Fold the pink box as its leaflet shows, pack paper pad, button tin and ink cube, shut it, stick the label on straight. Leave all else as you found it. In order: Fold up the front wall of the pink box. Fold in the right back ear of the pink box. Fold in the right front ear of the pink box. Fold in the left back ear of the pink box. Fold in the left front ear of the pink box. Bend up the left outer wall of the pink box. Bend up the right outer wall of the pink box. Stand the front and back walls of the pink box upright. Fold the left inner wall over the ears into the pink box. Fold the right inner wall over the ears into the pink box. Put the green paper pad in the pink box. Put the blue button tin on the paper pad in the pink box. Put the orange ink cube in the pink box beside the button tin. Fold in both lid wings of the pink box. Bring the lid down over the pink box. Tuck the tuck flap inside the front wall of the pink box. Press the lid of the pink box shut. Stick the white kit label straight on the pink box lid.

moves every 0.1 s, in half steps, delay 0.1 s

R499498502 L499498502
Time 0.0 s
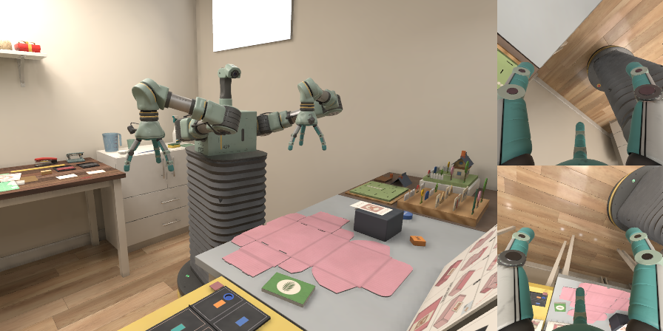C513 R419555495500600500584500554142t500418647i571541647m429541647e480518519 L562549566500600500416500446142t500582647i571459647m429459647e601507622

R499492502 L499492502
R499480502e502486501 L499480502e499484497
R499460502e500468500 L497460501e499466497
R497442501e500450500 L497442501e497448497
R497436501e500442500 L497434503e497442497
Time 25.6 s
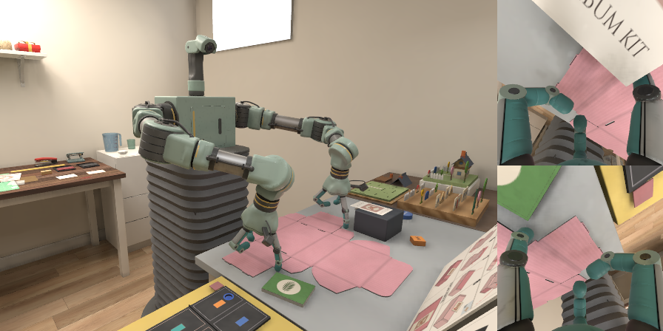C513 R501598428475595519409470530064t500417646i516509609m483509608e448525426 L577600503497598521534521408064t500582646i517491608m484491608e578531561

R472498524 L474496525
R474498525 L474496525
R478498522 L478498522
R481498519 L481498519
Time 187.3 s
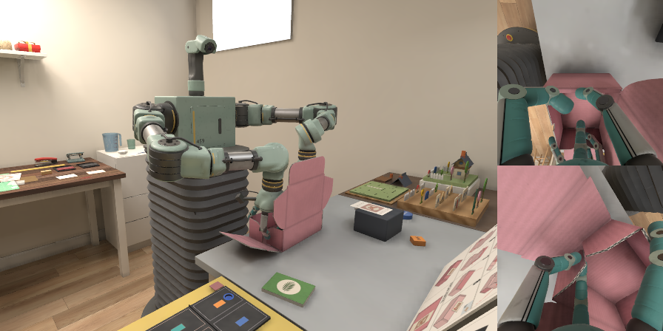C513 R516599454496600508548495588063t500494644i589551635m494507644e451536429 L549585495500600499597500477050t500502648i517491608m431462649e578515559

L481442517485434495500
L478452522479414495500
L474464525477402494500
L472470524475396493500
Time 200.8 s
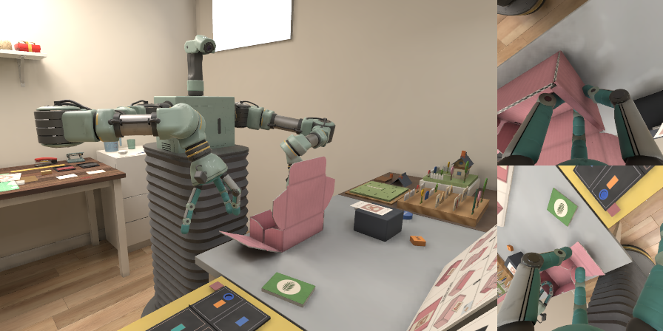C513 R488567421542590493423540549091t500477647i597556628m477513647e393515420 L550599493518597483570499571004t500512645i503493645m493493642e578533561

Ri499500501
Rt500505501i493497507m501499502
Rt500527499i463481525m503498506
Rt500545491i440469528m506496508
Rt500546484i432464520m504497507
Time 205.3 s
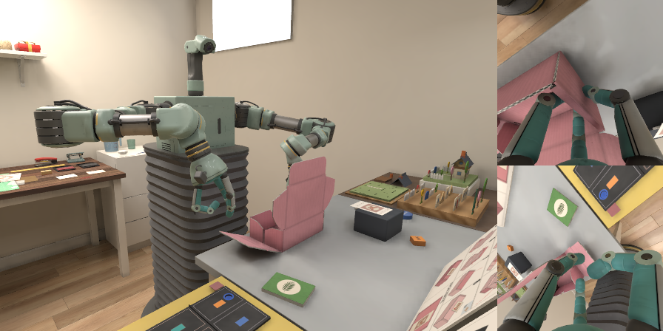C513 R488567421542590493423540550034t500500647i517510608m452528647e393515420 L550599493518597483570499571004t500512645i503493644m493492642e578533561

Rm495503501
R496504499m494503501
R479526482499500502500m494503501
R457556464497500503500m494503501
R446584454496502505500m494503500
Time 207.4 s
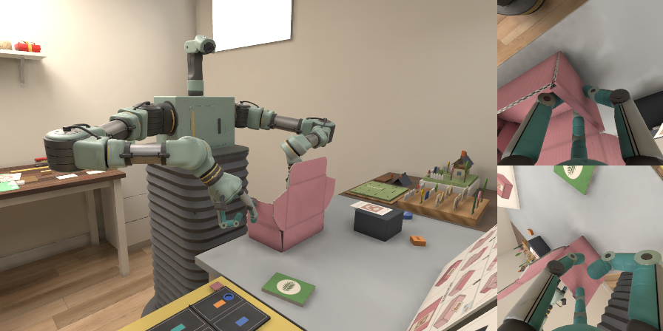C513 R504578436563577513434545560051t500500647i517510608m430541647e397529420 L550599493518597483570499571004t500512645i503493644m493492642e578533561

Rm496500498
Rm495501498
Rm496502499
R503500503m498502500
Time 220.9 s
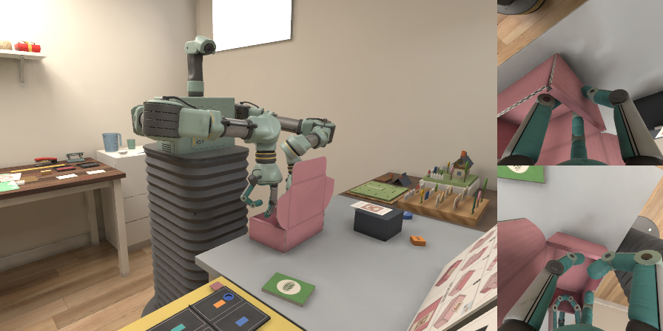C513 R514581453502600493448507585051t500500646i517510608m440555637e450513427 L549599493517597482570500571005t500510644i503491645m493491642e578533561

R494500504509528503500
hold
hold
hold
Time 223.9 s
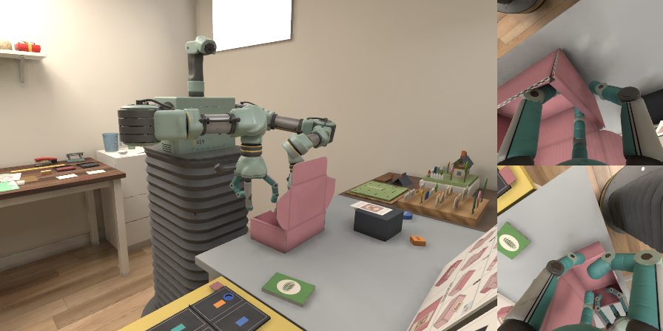C513 R501574449499600501526500597051t500500646i517510608m440555637e438514422 L551596492518597484569500573032t500524647i521487647m480487646e578532561

R436478476497584501500e438500485 L490392516i501501500
R453484484500560500500 L492400542503508503500e511432529
R472488490500534500500 L495410570507518505500e512442557
L497428599511526506500
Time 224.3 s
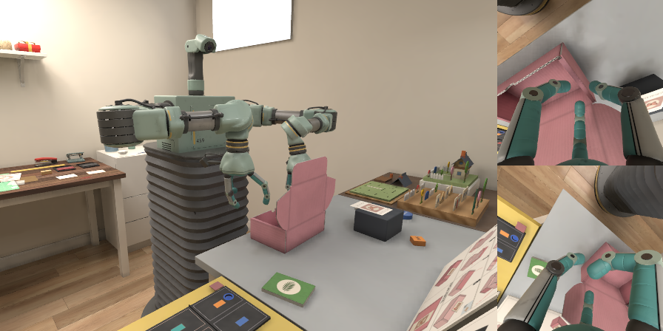C513 R492571445499600501563500578051t500500646i517510608m440555637e428514420 L550580495517597484570500571033t500525647i522487646m479487646e579521562

L500440616513532506500
L501446625514534509500
L500450629514536509500
L500452629514536509500
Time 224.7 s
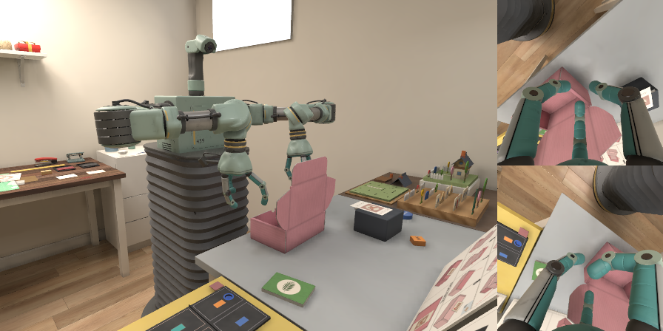C513 R491571445499600501565500576051t500500646i517510608m440555637e426515419 L550571513511599488581498559033t500525647i522487647m479487646e581514576

L498452628514536507500
L498452626514536507500
L498450626514536507500
L500452627514536509500
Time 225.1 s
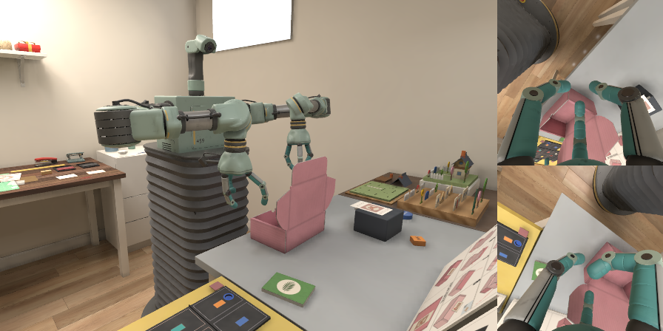C513 R491571445499600501565500576051t500500646i517510608m440555637e426515419 L550564533505600493591498542033t500525647i522487647m479487646e581509596

L498454620514534509500
L499466589511526506500
L497480552
hold
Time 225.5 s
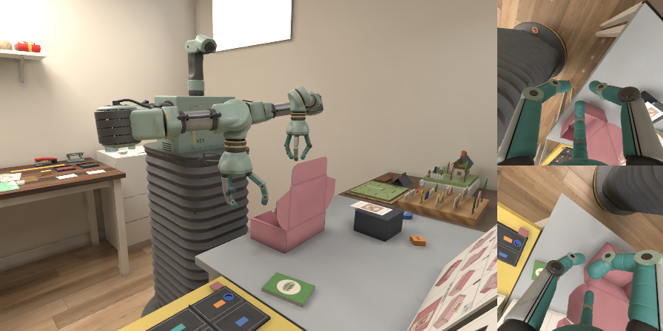C513 R491571445499600501565500576051t500500646i517510608m440555637e426515419 L550557550500600499597500526033t500525647i522488647m479487646e576507614

L496496505502502501500
R498500499
hold
hold
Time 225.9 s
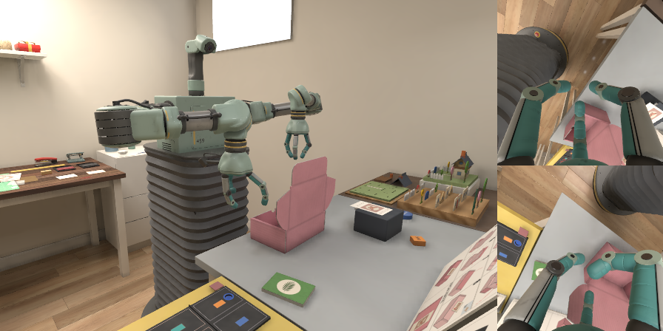C513 R491571445498600501565500576051t500500646i517510608m440555637e427515419 L550557552500600500597500524033t500525647i522487647m479487646e575507617

hold
hold
R497496501
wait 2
Rt500496502i501501504m499500500
R497498501t500476507i508505521m496497503
Rt500449508i529517537m493492507
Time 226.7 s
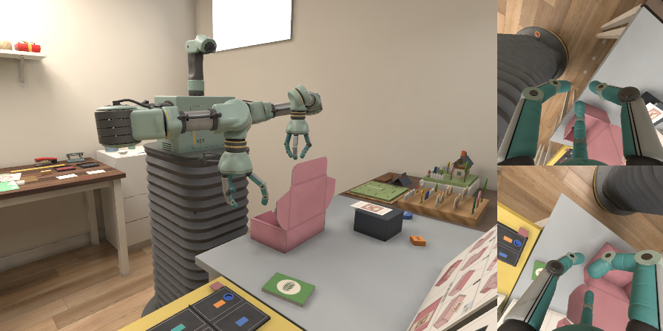C513 R491571445499600501565500576053t500498647i517510611m440555638e427515419 L550557552500600500597500524033t500525647i522487647m479487646e575507616

Rt500432500i543524533m491488508
Rt500448496i545526517
Rt500466492m497492504
Ri513508498m499496502
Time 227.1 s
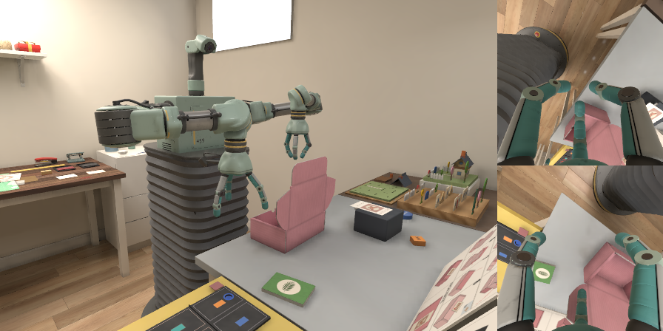C513 R491571445499600501565500576141t500425650i567539648m429543646e427515419 L550557552500600500597500524033t500525647i522487647m479487646e575507616

hold
hold
Ri497498500m502499500
Ri489493504m510494504
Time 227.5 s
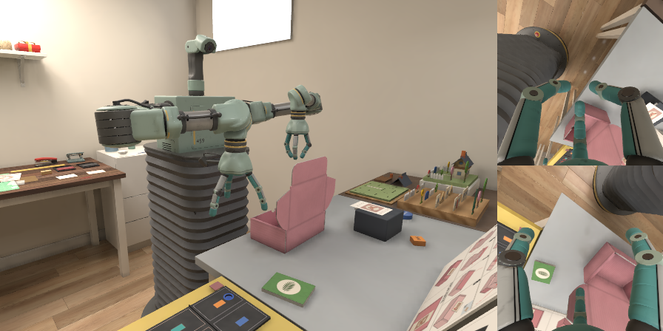C513 R491571445499600501565500576142t500418647i570541647m429541647e427515419 L550557552500600500597500524033t500525647i522487647m479487646e575507616

Ri488493504
Ri489493503m510494503
Ri493496501
Ri495497500m504497500
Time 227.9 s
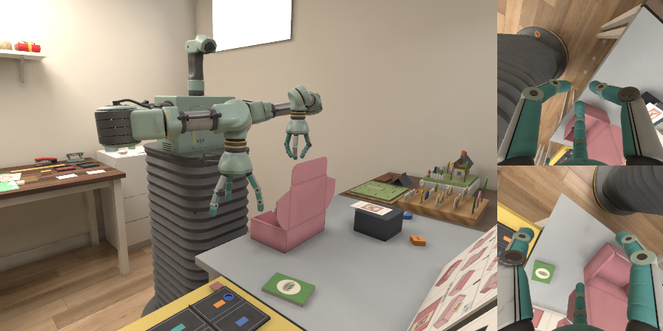C513 R491571445499600501565500576130t500418647i558533650m439535650e427515419 L550557552500600500597500524033t500525647i522487647m479487646e575507616

Ri495497500m504497500
Ri495497500m505497500
Ri495497499m505498500
Ri496498499m505498499
Ri496498499m505498499
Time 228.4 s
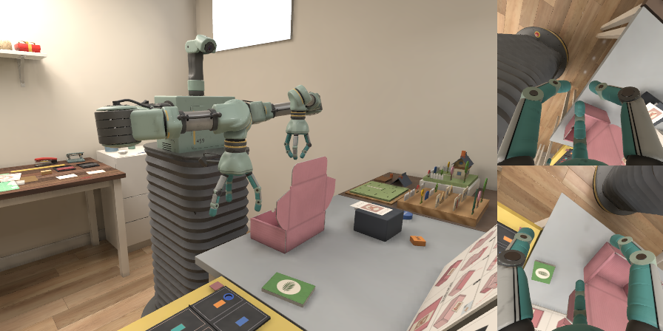C513 R491571445499600501565500576119t500418647i551529650m446531650e427515419 L550557552500600500597500524033t500525647i522487647m479487646e575507616

Ri495497499m505497499
Ri495497499m505497499
Ri495497498m505497498
R500498494t500499500i496498498m505497499
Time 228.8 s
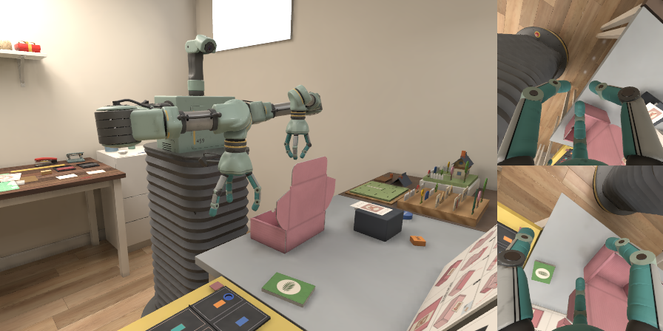C513 R491571445499600501565500576109t500418647i544526649m453528649e427515419 L550557552500600500597500524033t500525647i522487647m479487646e575507616

R516502461500492500500i497498498m505497498
R538508422500482500500t500499499
R557512391500476500500t500499500m503498499
R570516378500474500500
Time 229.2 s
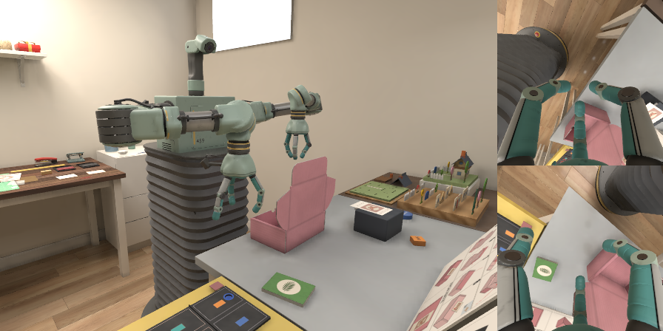C513 R495572439498600501561500579102t500417646i540523647m459524647e427514419 L550557552500600500597500524033t500525647i522487647m479487646e575507616

R584518381499478497500t500499500
R595520391499484497500t500499499
R607524406499490497500
R613530419498494499500
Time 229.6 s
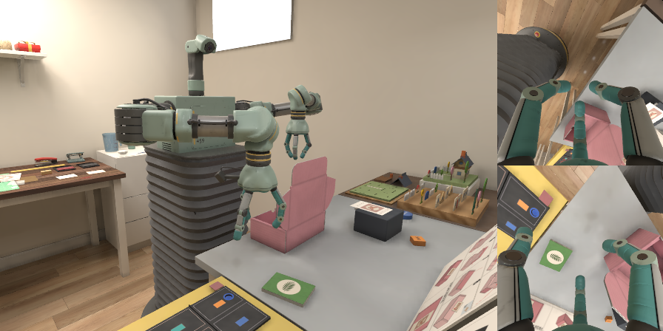C513 R510575418498600502551499586103t500416646i540523646m459524647e440514423 L550557552500600500597500524033t500525647i522487647m479487646e575507616

R608550434
R596572449
R573602466
R549618481
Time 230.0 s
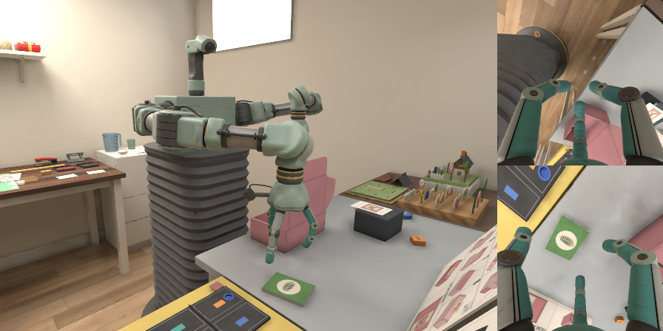C513 R525583409498600502550500587103t500415646i540523646m459524647e456517429 L550557552500600500597500524033t500525647i522487647m479487646e575507616

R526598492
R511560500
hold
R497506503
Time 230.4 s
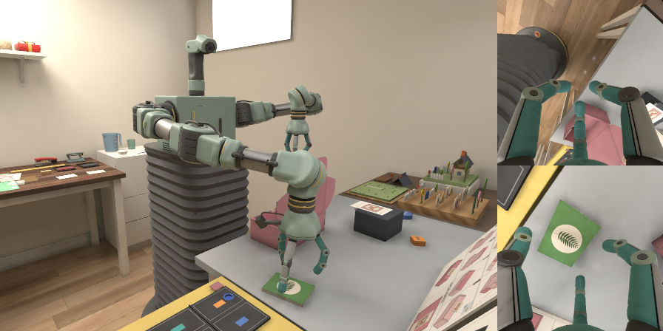C513 R530598407498600501550500587103t500415646i540523646m459524647e467527437 L550557552500600500597500524033t500525647i522487647m479487646e575507617

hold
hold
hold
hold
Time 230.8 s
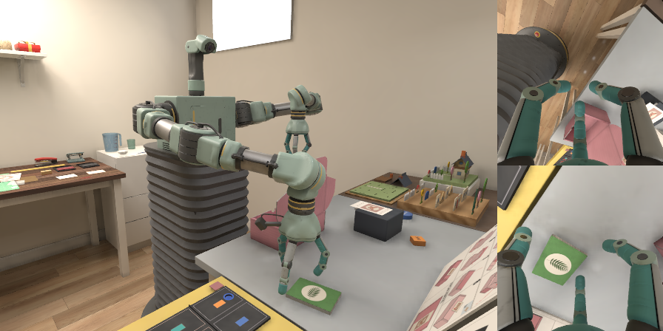C513 R530598407498600501550500587103t500415646i540523646m459524647e468528438 L550557552500600500597500524033t500525647i522487647m479487646e575507617

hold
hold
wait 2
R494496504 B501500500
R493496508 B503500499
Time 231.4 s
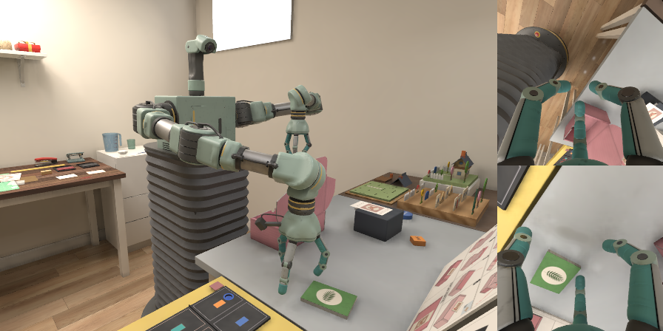C513 R530598408498600501550500587103t500415646i540523646m459524647e467528438 L550557552500600500597500524033t500525647i522487647m479487646e575507617

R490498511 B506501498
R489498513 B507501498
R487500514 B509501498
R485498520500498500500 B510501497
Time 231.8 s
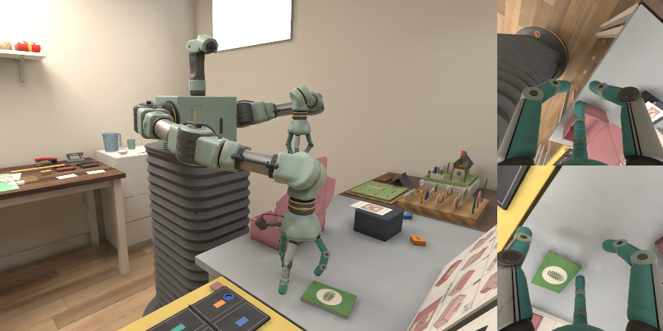C513 R530598407498600501551500586103t500415646i540523646m459524647e467528435 L552557550500600500597500524033t500525647i522487647m479487646e577507615

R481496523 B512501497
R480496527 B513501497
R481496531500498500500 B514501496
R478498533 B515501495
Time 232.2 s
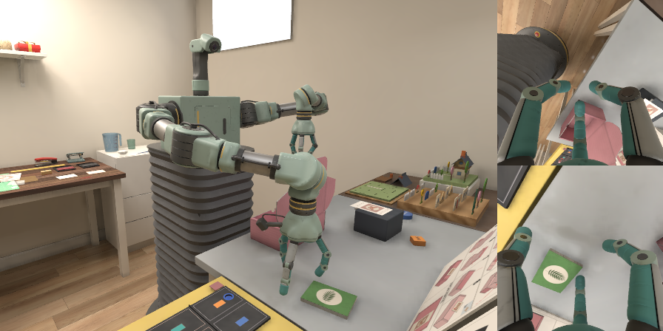C513 R531598407498600500551501586103t500415646i540523646m459524647e465528429 L556557546500600500597500523033t500525647i522487647m479487646e581507611

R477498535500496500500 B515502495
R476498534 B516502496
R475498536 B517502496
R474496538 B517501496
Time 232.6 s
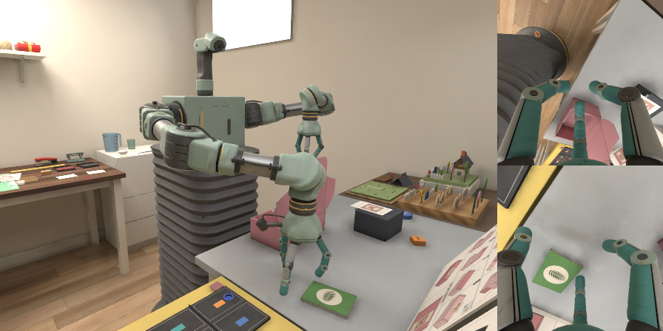C513 R531598406498600500550501586103t500415646i540523646m459524647e463528421 L561557540500600500598500521033t500525647i522487647m479487646e587507605

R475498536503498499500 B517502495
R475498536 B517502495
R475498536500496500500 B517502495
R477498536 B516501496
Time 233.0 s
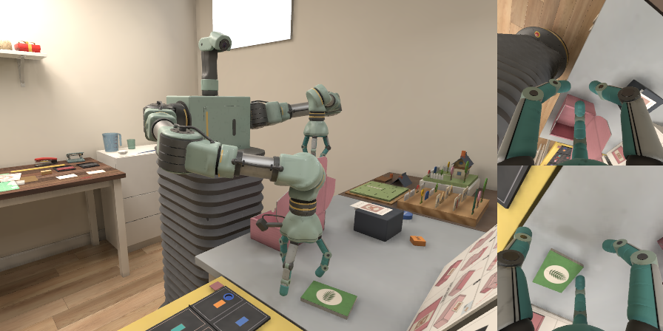C513 R531598406499600501551500586103t500415646i540523646m459524647e462528414 L566557533500600500598500520033t500525647i522487647m479487646e593507598

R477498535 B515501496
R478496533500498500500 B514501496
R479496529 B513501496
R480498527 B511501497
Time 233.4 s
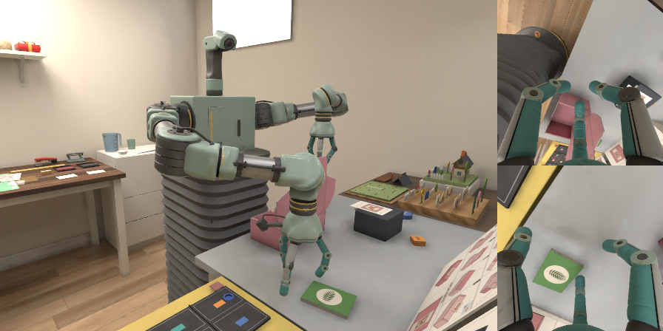C513 R531598406498600500551501586103t500415646i540523646m459524647e461528408 L570557528500600500598500519033t500525647i522487647m479487646e598507592

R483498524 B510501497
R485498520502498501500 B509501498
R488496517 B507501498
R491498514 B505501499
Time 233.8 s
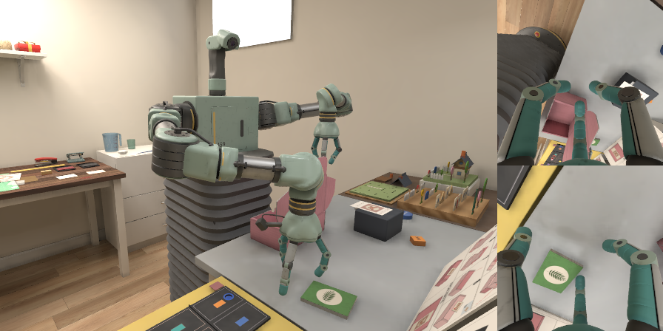C513 R530598407498600500551501586103t500415646i540523646m459524647e461528405 L573557524500600500598500518033t500525647i522487647m479487646e602507588

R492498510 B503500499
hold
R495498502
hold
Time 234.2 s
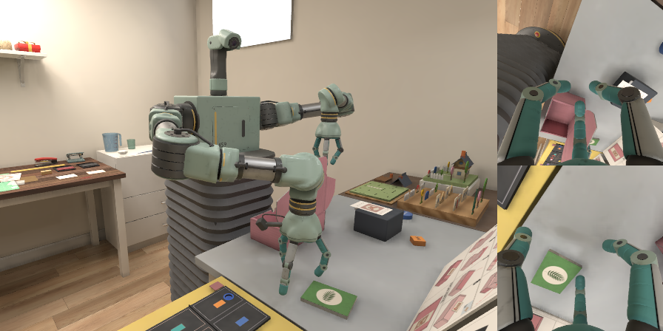C513 R530598407498600501550500586103t500415646i540523646m459524647e461528403 L574557523500600500598500518033t500525647i522487647m479487646e603507586

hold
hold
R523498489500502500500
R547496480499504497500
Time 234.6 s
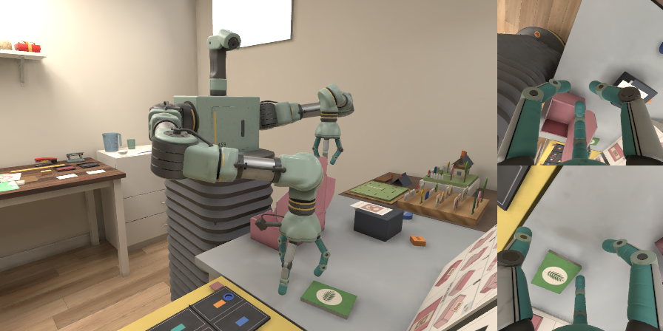C513 R530598407498600501550500586103t500415646i540523646m459524647e461528403 L574557523500600500598500518033t500525647i522487647m479487646e603507586

R569494471499508497500
R577494467499508497500
R579494466499508497500
R574494469499508497500
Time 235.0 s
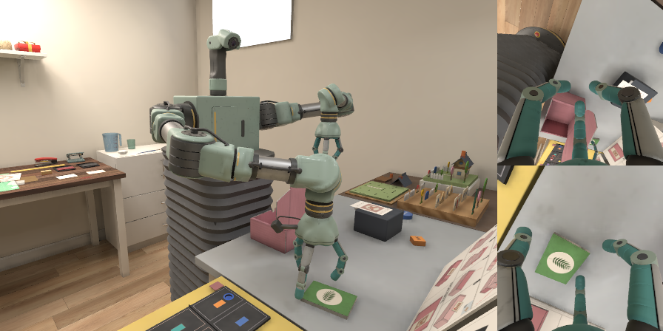C513 R542598402499600501554500584103t500415646i540523646m459524647e473528408 L574557523500600500598500518033t500525647i522487647m479487646e603507586

R553494476
R528496486
hold
hold
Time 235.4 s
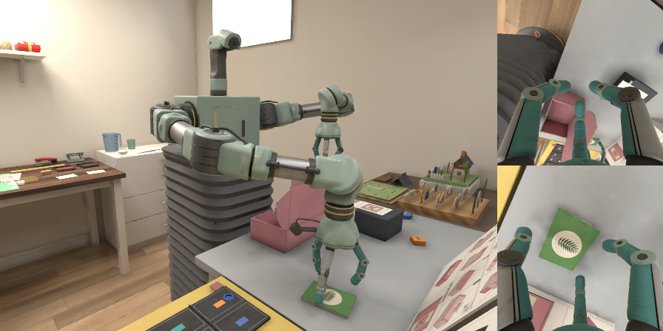C513 R549598399499600500556500583103t500415646i540523646m459524647e480528412 L574557523500600500598500518033t500525647i522487647m479487646e603507586

hold
hold
R500510500
R500522500
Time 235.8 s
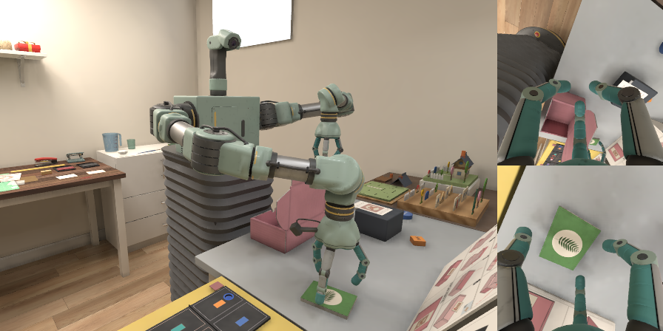C513 R549598399500600500556500583103t500415646i540523646m459524647e480528412 L574557523500600500598500518033t500525647i522487647m479487646e603507586

R500534500
R498536499
R497526501
hold
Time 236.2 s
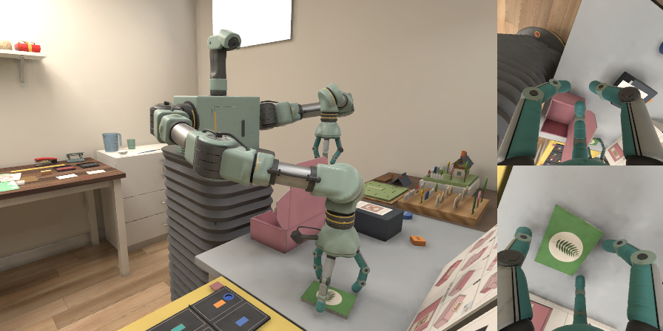C513 R550603398500600500556500583103t500415646i540523646m459524647e481531413 L574557523500600500598500518033t500525647i522487647m479487646e603507586

hold
hold
hold
Rt500508501i491495500m510494500
hold
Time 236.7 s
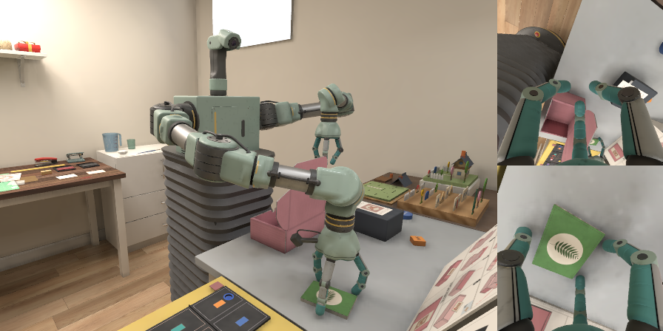C513 R550604399500600500556500583102t500416646i540523646m460523647e482532413 L574557523500600500598500518033t500525647i522487647m479487646e603507586

Rt500509501
Rt500511501i496498500
Rt500512500
Rt500512500
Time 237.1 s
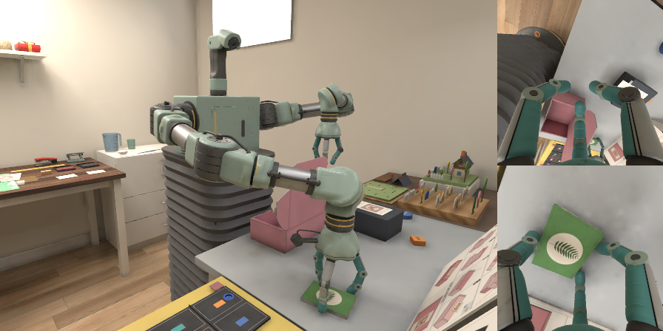C513 R550604399500600500556500583079t500430647i532519647m469519647e482532413 L574557523500600500598500518033t500525647i522487647m479487646e603507586

Rt500515499m500499499
Rt500518499i499496500m500497499
Rt500521498i499493499m501494498
Rt500524498i498489499m502489498
